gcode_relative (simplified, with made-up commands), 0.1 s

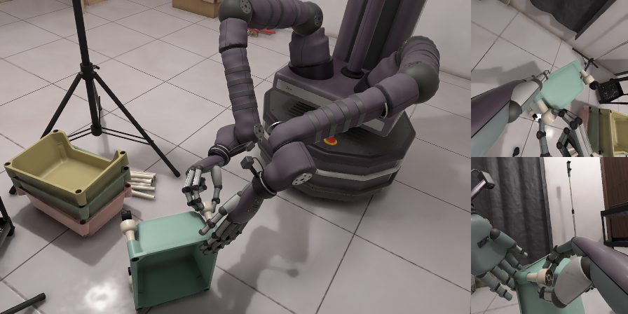R 791 -51 310, 66 54 -52, 75 -43 50, 27, tips 15 22 139, 23 64 140, 6 64 139, -9 37 57, -23 36 52. L 793 -44 342, -7 -88 -46, -67 -30 68, 30, tips 62 -118 82, 27 -158 111, 4 -169 118, -19 -162 110, -41 -136 96. Camera 1334 326 1024, -67 -38 -63, -57 82 11

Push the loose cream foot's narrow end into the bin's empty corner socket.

T1 G91 G1 X1.8 Y1.8 Z-0.1 A0.8 B-0.2 C0.8 S11.7
T2 G91 G1 X1.1 Y-1.2 Z-0.4 A0.0 B-0.1 C0.6 S28.5
